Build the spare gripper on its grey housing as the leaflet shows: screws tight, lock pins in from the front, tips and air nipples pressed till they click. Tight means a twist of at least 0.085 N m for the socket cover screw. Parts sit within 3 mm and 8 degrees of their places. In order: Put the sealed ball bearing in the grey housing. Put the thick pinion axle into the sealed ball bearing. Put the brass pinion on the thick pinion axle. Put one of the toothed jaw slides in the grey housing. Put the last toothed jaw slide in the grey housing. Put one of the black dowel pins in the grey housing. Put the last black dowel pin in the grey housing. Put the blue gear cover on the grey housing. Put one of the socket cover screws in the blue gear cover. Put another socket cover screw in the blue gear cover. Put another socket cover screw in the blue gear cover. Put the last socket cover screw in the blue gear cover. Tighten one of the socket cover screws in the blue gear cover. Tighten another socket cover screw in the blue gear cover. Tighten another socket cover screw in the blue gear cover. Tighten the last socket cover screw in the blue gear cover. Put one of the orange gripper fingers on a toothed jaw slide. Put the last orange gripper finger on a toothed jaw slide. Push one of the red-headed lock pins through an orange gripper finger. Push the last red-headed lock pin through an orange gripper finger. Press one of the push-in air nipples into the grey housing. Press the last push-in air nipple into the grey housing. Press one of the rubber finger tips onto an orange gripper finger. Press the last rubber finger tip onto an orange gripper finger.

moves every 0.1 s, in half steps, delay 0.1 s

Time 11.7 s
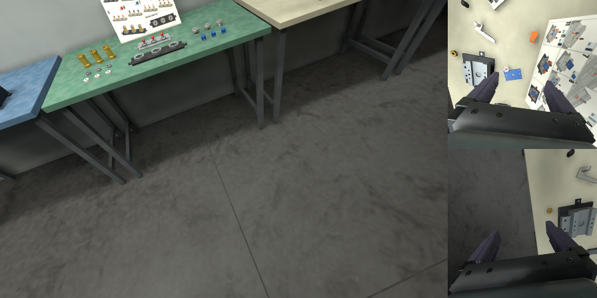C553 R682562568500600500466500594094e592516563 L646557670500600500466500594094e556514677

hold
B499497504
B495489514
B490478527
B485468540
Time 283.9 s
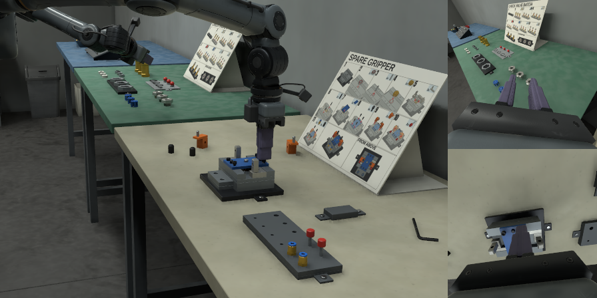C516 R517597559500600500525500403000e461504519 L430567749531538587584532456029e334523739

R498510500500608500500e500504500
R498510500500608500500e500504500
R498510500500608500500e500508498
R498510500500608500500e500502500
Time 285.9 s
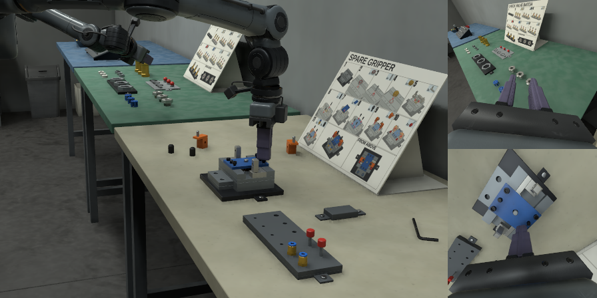C516 R517597559500600500533500594000e461506518 L430567749531538587584532456029e334523739

R500502500
R500496498500494498500
R500496498500456498500
R502496500500416500500e502480502
R502498502500398500500
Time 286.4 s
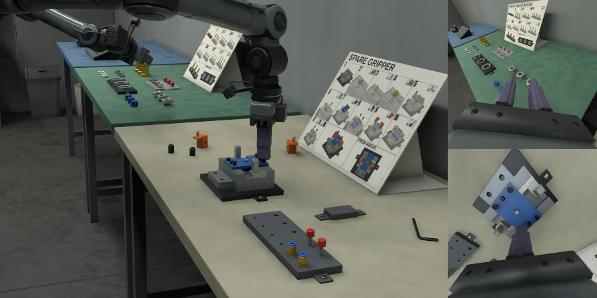C516 R517596559500600500520500598000e461505518 L430567749531538587584532456029e334523739

R500500502500394500500
R498500498500394500500e500476508
R500500498500394500500
R502500500500394500500
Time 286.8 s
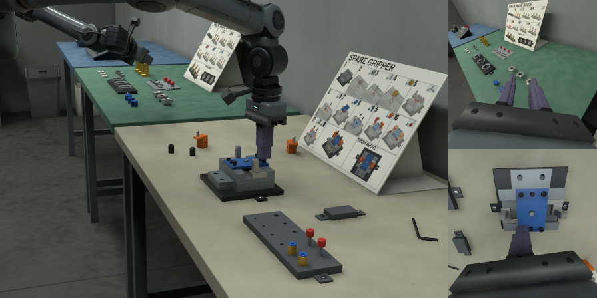C516 R517596559500600500444500583000e461500519 L430567749531538587584532456029e334522739

R500500502500394500500
R500498502500394500500e500492506
R500500500500394500500
R500500498500394500500e500498502
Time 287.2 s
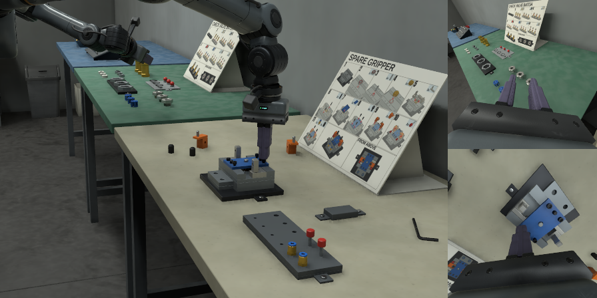C516 R517596559500600500402500518000e461497520 L430567749531538587584532456029e334523739

R500500500500396500500e500504498
R500502500500396500500
R500500500500394500500e500502498
R500500500500394500500
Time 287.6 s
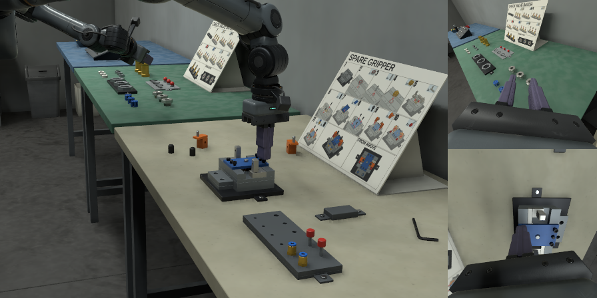C516 R517596559500600500419500442000e461497521 L430567749531538587584532456029e334523739

R500502498500394500500e500500500
R500500500500394498500e500504498
R500500500500394500500
R500500500500394500500e500500500
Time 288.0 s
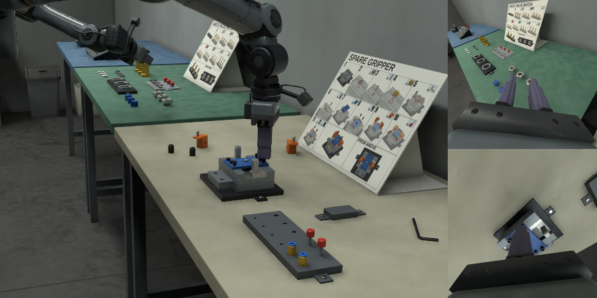C516 R517596559500600500486500401000e461497520 L430567749531538587584532456029e334523739

R502500500500394500500e500508496
R500500498500394500500
R500500500500394500500e500500500
R500500502500394500500
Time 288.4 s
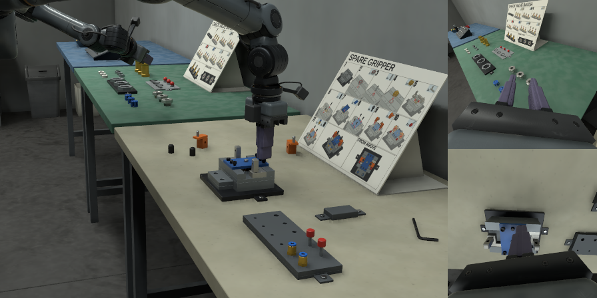C516 R517596559500600500562500421000e461497521 L430567749531538587584532456029e334523739

R500500500500396500500e500502498
R500498500500394500500e500504498
R500502498500394500500
R500500500500394500500
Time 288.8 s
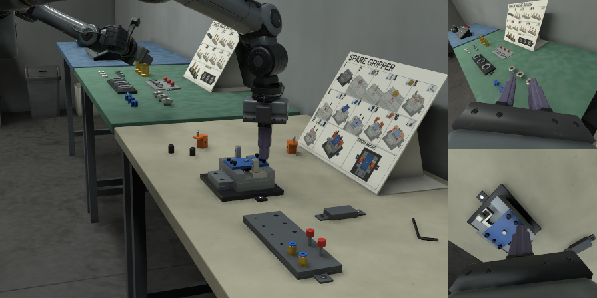C516 R517596559500600500599500490000e461497520 L430567749531538587584532456029e334523739

R500500500500402500500
R498508502500440502500
R498514502500486500500
R498510500500542500500
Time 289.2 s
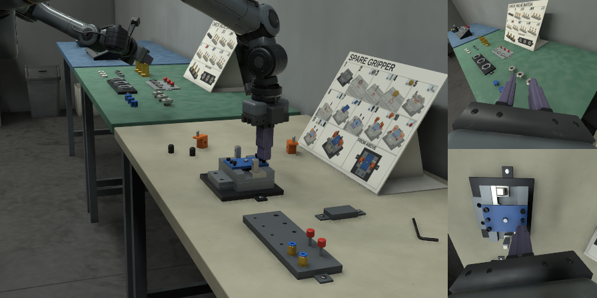C516 R517597559500600500585500553000e461494522 L430567749531538587584532456029e334523739

R498510500500588500500
R498510500500608500500
R498510500500612500500
R498510500500612500500
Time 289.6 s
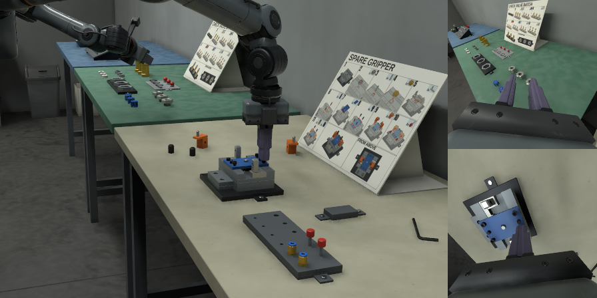C516 R517597559500600500600500504000e461498520 L430567749531538587584532456029e334523739

R498510500500612500500
R498510500500610500500
R498510500500612500500e502520492
R498510500500612500500e502510496
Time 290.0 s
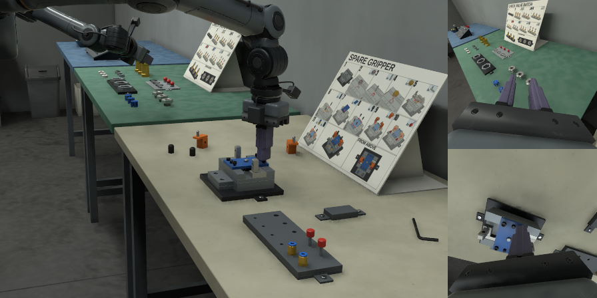C516 R517597559500600500570500429000e461503519 L430567749531538587584532456029e334523739

R498510500500612500500e500506500
R498510500500612500500e500502500
R498510500500610500500e502506496
R498510500500610500500e500502500
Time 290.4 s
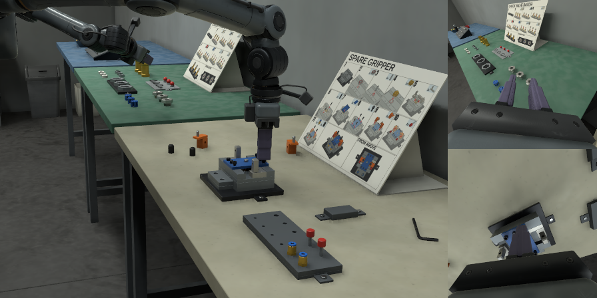C516 R517597559500600500495500400000e461503519 L430567749531538587584532456029e334523739

R498510500500612500500e500510498
R498510500500612500500e500504500
R498510500500612500500e500506500
R498510500500612500500e500504500
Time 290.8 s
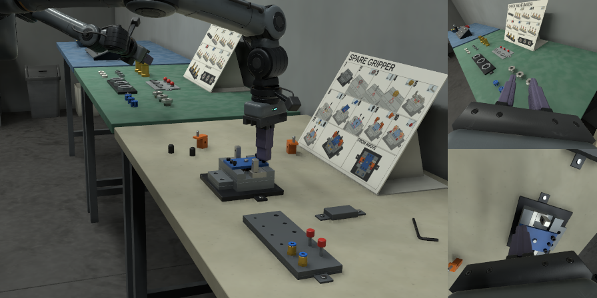C516 R517597559500600500423500436000e461504518 L430567749531538587584532456029e334523739

R498510500500610500500e500506500
R498510500500610502500e502502504
R498510500500612502500e502510502
R498510500500612500500e500504500
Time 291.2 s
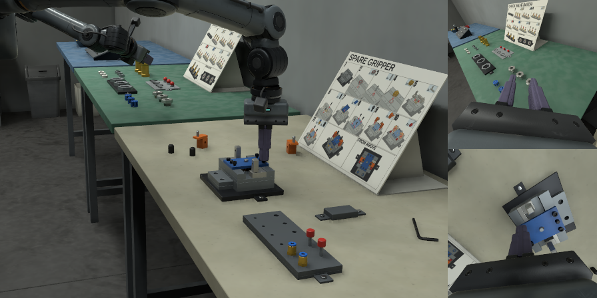C516 R517597559500600500401500513000e461504518 L430567749531538587584532456029e334523739

R498510500500612500500e500500500
R498510500500612500500e500502500
R498510500500610500500e500510498
R498510500500610500500e500506500
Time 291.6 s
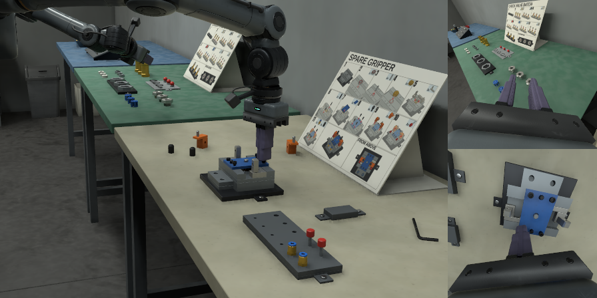C516 R517597559500600500443500582000e461503518 L430567749531538587584532456029e334523739

R498510500500612500500
R498510500500612500500
R498510500500604500500
R498510500500566500500
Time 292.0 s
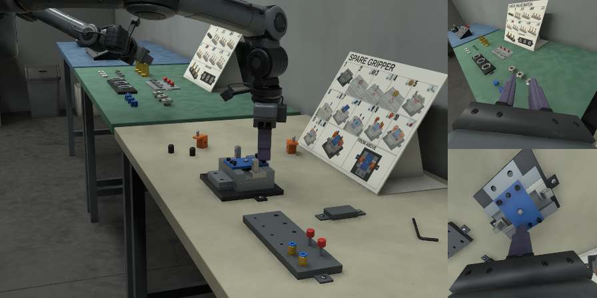C516 R517597559500600500521500598000e461506518 L430567749531538587584532456029e334522739

hold
R498510500500506500500
hold
hold
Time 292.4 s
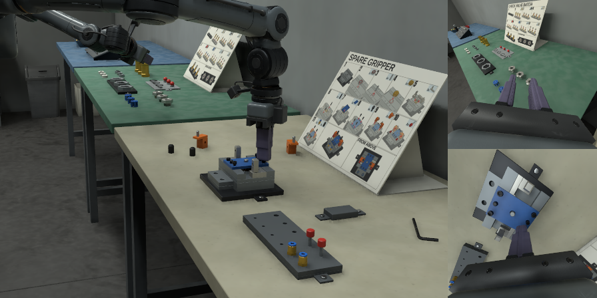C516 R517597559500600500548500588000e461508518 L430567749531538587584532456029e334523739

R500502500
R500496500500494500500
R500496500500456500500e502486500
R502496500500414500500e502470504
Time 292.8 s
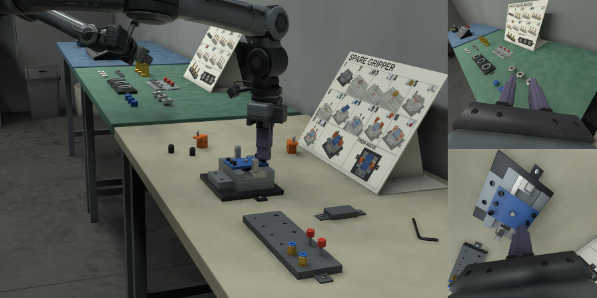C516 R517597559500600500542500591000e461507518 L430567749531538587584532456029e334523739

R500498500500396500500e502464504
R500498500500392500500
R500500500500392500500
R500502498500392500500
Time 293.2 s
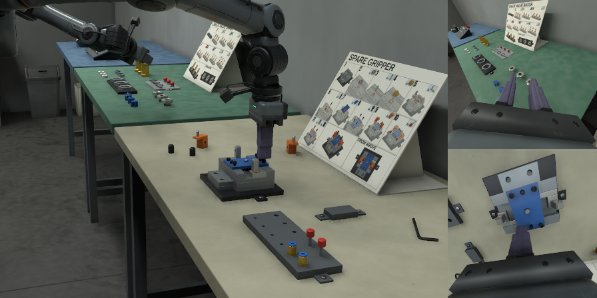C516 R517596559500600500466500594000e461501519 L430567749531538587584532456029e334522739

R500500500500392500500
R500500500500392500500
R500500500500392500500
R500500500500392500500e500494506
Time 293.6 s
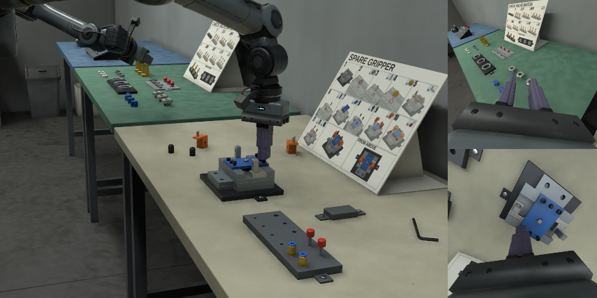C516 R517596559500600500408500539000e461498520 L430567749531538587584532456029e334522739

R500500500500392500500e500502502
R500500500500390500500
R500500500500392500500e500500500
R500500500500392500500
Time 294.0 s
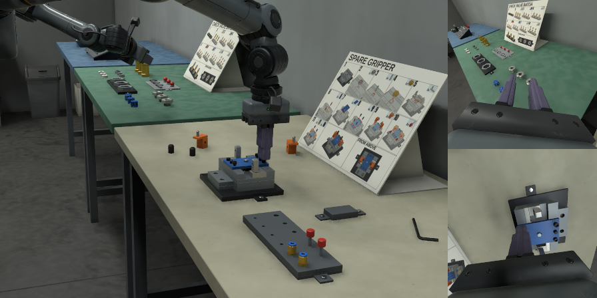C516 R517596559500600500409500459000e461497521 L430567749531538587584532456029e334523739

R500500498500392500500e500500500
R500500500500392498500e500508496
R500502500500392500500
R500500500500392500500e500500500
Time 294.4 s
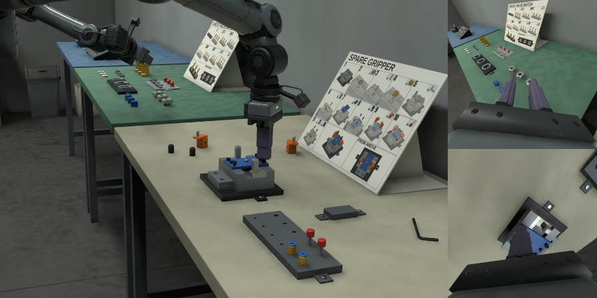C516 R517597559500600500468500405000e461497520 L430567749531538587584532456029e334523739

R502498502500390500500e500504498
R500502498500392500500
R500500500500392500500e500502498
R500500500500390500500
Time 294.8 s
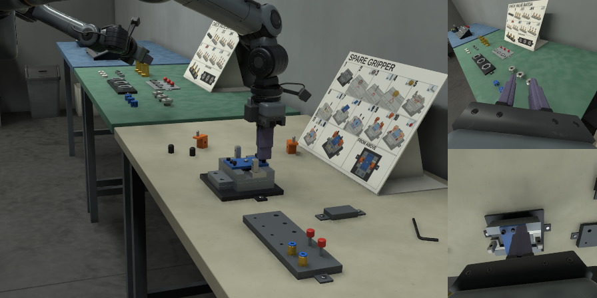C516 R517596559500600500548500412000e461497521 L430567749531538587584532456029e334523739

R500500498500390500500e500500500
R500498502500392500500e500502498
R500502500500392500500
R500500500500392500500e500498500
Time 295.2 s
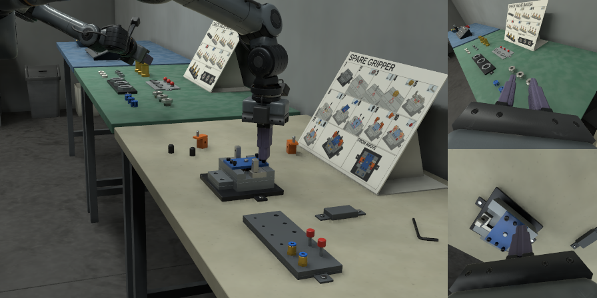C516 R517596559500600500597500476000e461497520 L430567749531538587584532456029e334523739

R500500500500392500500
R500502498500400500500
R500506500500438500500
R498512502500484500500
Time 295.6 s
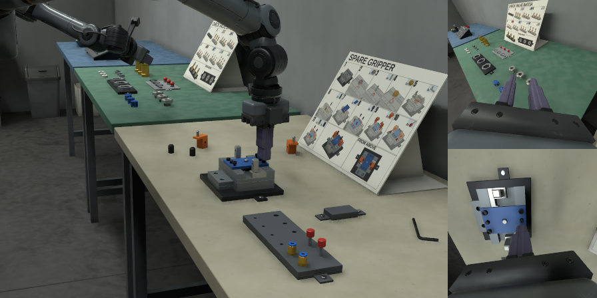C516 R517597559500600500587500549000e461495521 L430567749531538587584532456029e334523739

R498512502500542500500
R498510500500588500500
R498510500500608500500
R498510500500610500500
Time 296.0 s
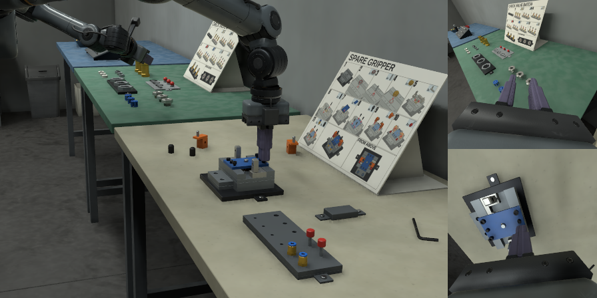C516 R517597559500600500599500512000e461497521 L430567749531538587584532456029e334523739

R498510502502610500500
R498510502502612500500e500518492
R498510502500612500500
R498510502500612500500
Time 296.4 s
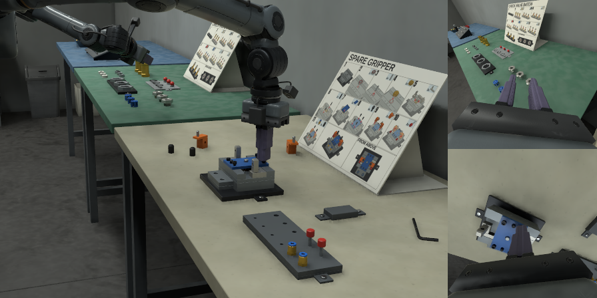C516 R517597559500600500576500435000e461501519 L430567749531538587584532456029e334522739

R500510500500612500500e500516498
R500510500500610500500e500508502
R500510500500610500500e502506498
R500510500500612500500e500508500
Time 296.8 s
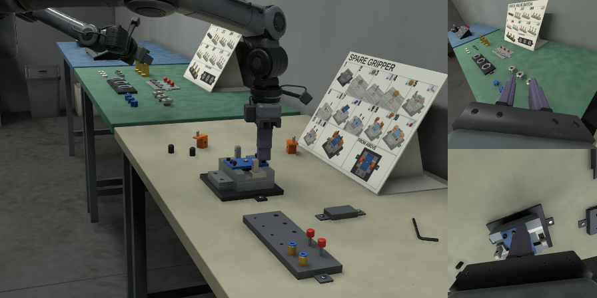C516 R517597559500600500504500400000e461504519 L430567749531538587584532456029e334523739

R500510500500612500500e502504498
R500510500500612500500e500506500
R500510500500612500500e500504500
R500510500498612500500e502500504
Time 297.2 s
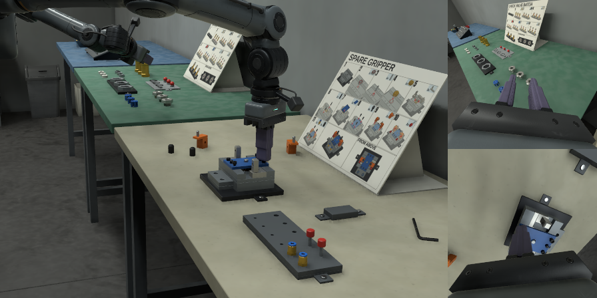C516 R517597559500600501429500429000e461504518 L430567749531538587584532456029e334523739

R500510498498612500500e502504502
R498510498500612500500e500506496
R498510498500612500500e498508498
R498510498500610500500e498502500
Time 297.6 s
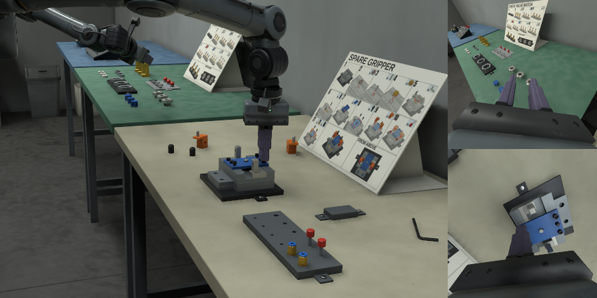C516 R517597559500600500400500505000e461504518 L430567749531538587584532456029e334523739

R498510498498612500500e502504502
R498510498498612500500e500502504
R498510500500612500500e500506500
R498510500500612500500e502504500
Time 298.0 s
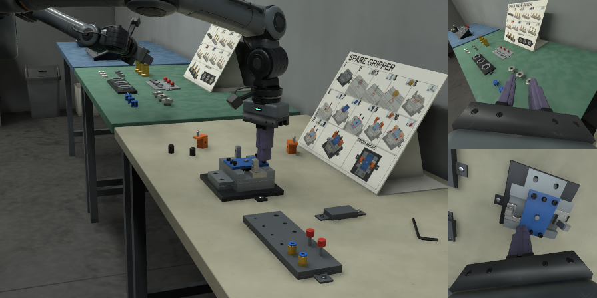C516 R517597559500600500436500577000e461504519 L430567749531538587584532456029e334523739

R498510500500610500500e502512498
R498510500500610500500e502520496
R498510500500612500500e500522496
R498510500500604500500e498520496 Le500500498
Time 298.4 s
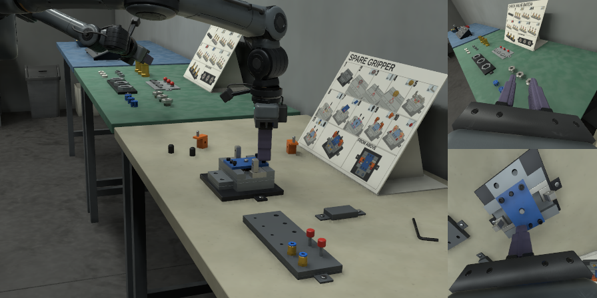C516 R517597559500600500513500599000e461505518 L430567749531538587584532456029e334523739

R496510500500566500500
hold
hold
R498510500502502500500
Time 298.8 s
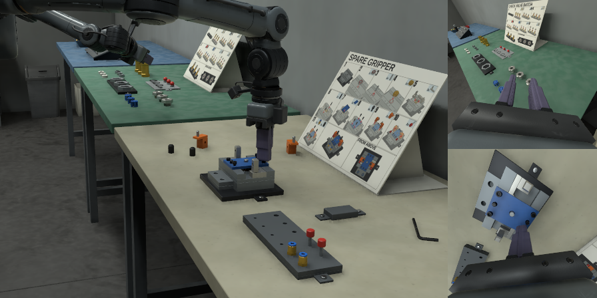C516 R517597559500600499550500587000e461508518 L430567749531538587584531456029e334523739

hold
R498508500
R498502500
R500496500500494500500
R500496500500456500500
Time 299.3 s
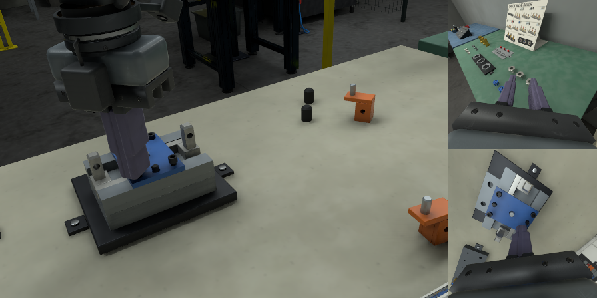C531 R470555338500600500594500466000e420465387 L643525457591538484471532410029e616481549

R500496500500416500500e506472501
R500498500500398500500
R500498500500394500500e510472502
R500502500500394502500
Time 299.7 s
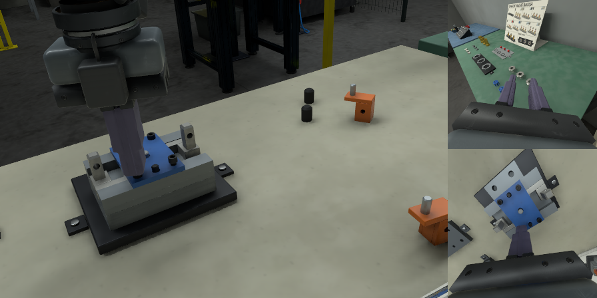C531 R470554338500600500598500518000e421461387 L643525457591538484471532410029e616480549

R500500500500396500500
R500500500500396500500
R500500500500394500500
R500500500500394500500
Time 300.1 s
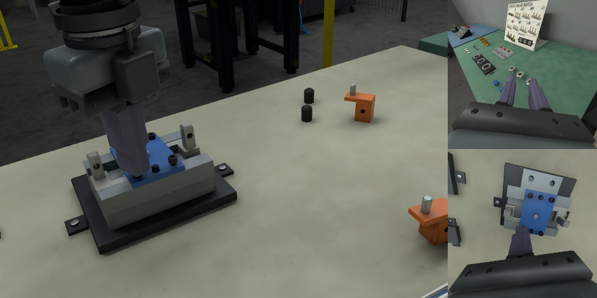C531 R470554338500600500556500583000e422457387 L643525457591538484471532410029e616481550

R500500500500394500500e502490500
R500500500500394500500e498498500
R500500500500394500500e496504499
R500500500500394500500
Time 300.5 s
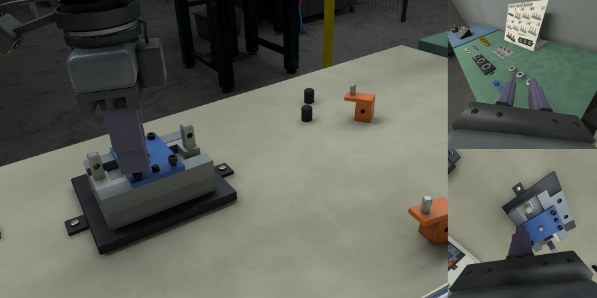C531 R470554338500600500479500598000e423455387 L643525457591538484471532410029e616481549

R500500500500394500500e500498500
R500500500500394500500e498504500
R498502500500394500500
R500500500500394500500e500500500
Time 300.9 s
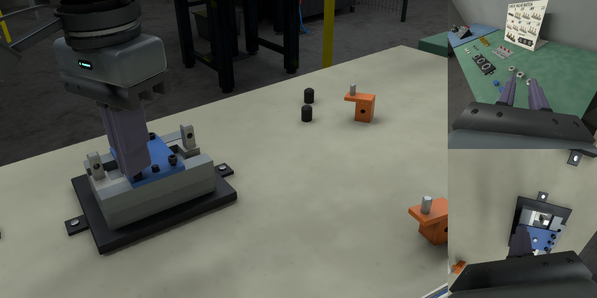C531 R470554338500600500415500552000e423455387 L643525457591538484471532410029e616481549

R502498498500396500500
R500502500500396500500e498502500
R500502500500402500500
R498510502500438500500e496510499
